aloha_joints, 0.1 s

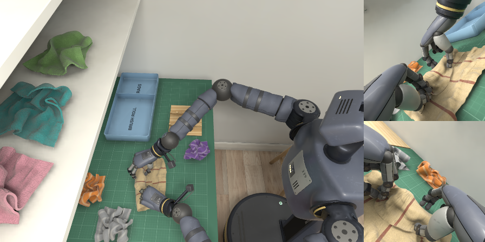R joints 91 27 -111 75 54 -28 58, 718 -81 803, 22 13 -97, 91 34 25, 37, tips 15 22 124, 24 74 125, 6 74 125, -10 41 66, -21 39 59. L joints 72 31 -90 88 19 -30 67, 673 16 802, 38 -28 -88, -78 42 -47, 0, tips 16 -42 124, 23 -53 125, 6 -52 125, -10 -42 59, -22 -40 54. Torso joints 568. Base. Camera 513 447 1840, 3 -63 -78, -100 -4 0
[1.259, 0.540, -1.566, 1.542, 0.340, -0.524, 1.174, 0.00, 0.016, -0.042, 0.124, 0.023, -0.053, 0.125, 0.006, -0.052, 0.125, -0.010, -0.042, 0.059, -0.022, -0.040, 0.054, 1.591, 0.470, -1.939, 1.317, 0.941, -0.490, 1.013, 0.38, 0.015, 0.022, 0.124, 0.024, 0.074, 0.125, 0.006, 0.074, 0.125, -0.010, 0.041, 0.066, -0.021, 0.039, 0.059, 0.568, 0.000, 0.000, 0.000]

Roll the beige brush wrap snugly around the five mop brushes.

[1.258, 0.540, -1.565, 1.542, 0.339, -0.524, 1.175, 0.01, 0.016, -0.046, 0.122, 0.024, -0.052, 0.124, 0.006, -0.050, 0.124, -0.010, -0.042, 0.059, -0.021, -0.040, 0.054, 1.588, 0.481, -1.933, 1.332, 0.925, -0.486, 1.019, 0.35, 0.015, 0.026, 0.124, 0.023, 0.071, 0.125, 0.006, 0.071, 0.125, -0.010, 0.041, 0.065, -0.021, 0.039, 0.059, 0.568, 0.000, 0.000, 0.000]
